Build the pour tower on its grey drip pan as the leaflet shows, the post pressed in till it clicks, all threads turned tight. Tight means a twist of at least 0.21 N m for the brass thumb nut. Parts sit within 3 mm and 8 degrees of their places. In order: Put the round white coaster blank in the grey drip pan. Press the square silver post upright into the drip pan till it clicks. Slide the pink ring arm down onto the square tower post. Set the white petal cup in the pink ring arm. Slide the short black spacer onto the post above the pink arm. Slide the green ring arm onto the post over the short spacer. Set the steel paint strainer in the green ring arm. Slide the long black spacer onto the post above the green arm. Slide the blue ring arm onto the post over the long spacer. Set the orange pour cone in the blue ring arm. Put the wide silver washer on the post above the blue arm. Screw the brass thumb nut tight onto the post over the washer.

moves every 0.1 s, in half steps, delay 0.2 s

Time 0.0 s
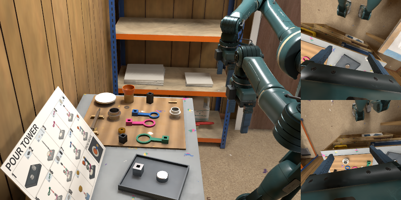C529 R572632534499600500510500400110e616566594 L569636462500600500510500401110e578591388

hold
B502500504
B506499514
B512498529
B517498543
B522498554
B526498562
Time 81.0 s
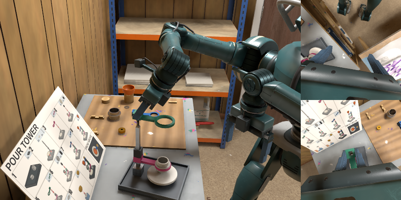C529 R490627457452586515531500595025e519586523 L569642433500600499560500420110e615597375

R500502500
R500506500
R500510500
R500510500
R500510500
R500510500
R500512500
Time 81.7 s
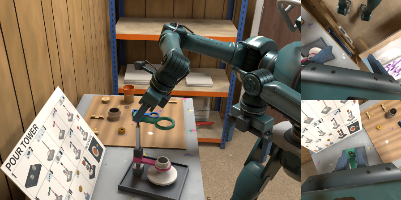C529 R490629457452586515530500595025e519586523 L569642433500600499560500420110e615597375

R500510500
R500510500
R500510500
R500510500
R500510500
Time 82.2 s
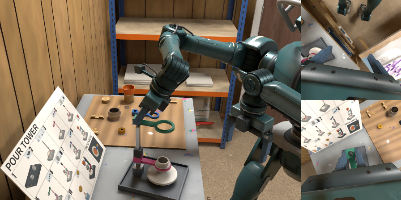C529 R490631457452586515531500595025e519588523 L569642433500600499560500420110e615597375

R500510500
R501512501
R501512501
R500510500
R499508499
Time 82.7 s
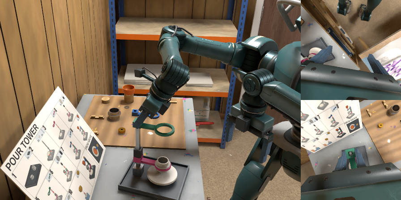C529 R490635457452586515530500595025e519589523 L569642433500600499560500420110e615597375

R500510500
R500508500
hold
hold
hold
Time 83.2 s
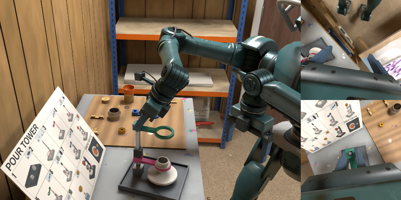C529 R490637457452586515530500595025e518590524 L569642433500600499560500420110e615597375

R500510500
R500524500e499504501
R500538500e499506499
R500544500e497514500
R501546501
R500544500
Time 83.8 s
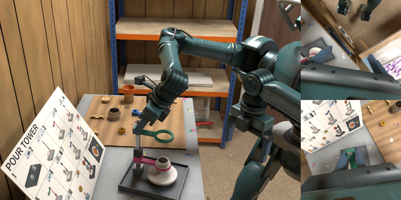C529 R490642457452586515531500595025e518591523 L569642433500600499560500420110e615597375

R500538500
R500532500
R500524500
R501518501
R501514501
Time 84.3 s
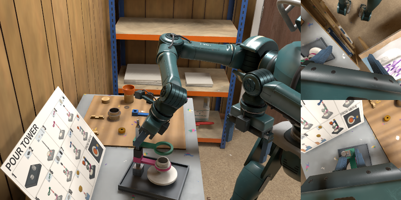C529 R490653457452586515531500595025e517596523 L569642433500600499560500420110e615597375

R500510500
R500506500
hold
hold
R500502500500500497513
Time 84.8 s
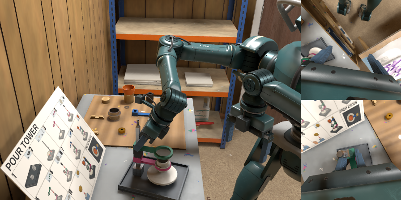C529 R490656457451586515531500595025e517598523 L569642433500600499560500420110e615597375

hold
R500502500500500500500
R500498500
hold
hold
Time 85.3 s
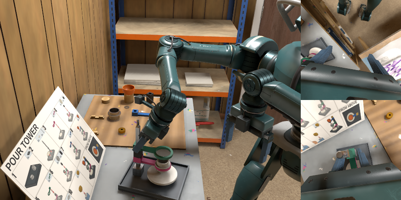C529 R490656457452586515531500595038e517598523 L569642433500600499560500420110e615597375

hold
R507482498500500500530
R507464498501496499500
R480450501507484493500
R448444512512474487500
R427442525515464481500
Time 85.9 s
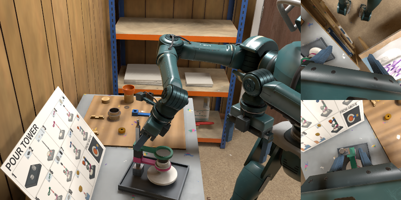C529 R491652457452586515529500596049e517596523 L569642433500600499560500420110e615597375

R425446539516458480500
R436462563515452478500
R452482584515450478500
R462500599513448480500
R471512607513448480500
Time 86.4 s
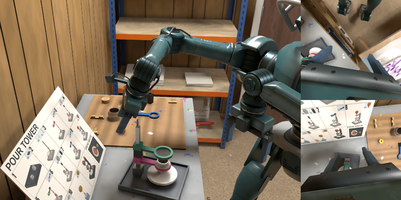C529 R474638466463592512494485599068e518592531 L569642433500600499560500420110e615597375

R481520611511450480500e519514586
R485522609509450481500e523514581
R486522612506450481500e525518576
R487522611505452483500e526522568
R486524612505450483500e528522561
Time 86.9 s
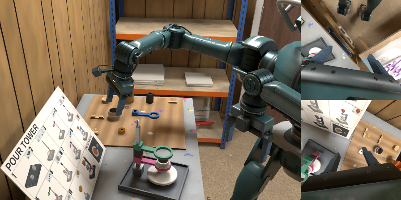C529 R467642495477597508446481582068e522595553 L569642433500600499560500420110e615597375

R487524611505450483500e526514549
R486522612502450483500
R485522609501450484500
R487534608500452486500
R488546595498456487500
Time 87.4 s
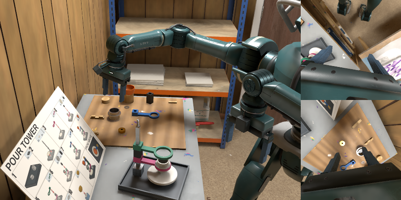C529 R464648526491600503412491547068e529600568 L569642433500600499561500420110e615597375

R491564565498470490500
R495574528501486496500
R500566508
R501544501
R500522500
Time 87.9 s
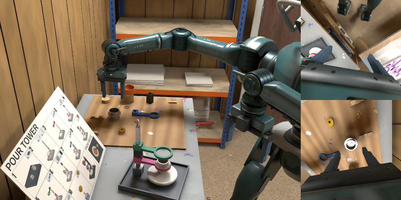C529 R461663546501600500401501517068e531605572 L569642433500600499560500420110e615597375

hold
hold
hold
hold
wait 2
R500514500499500499492
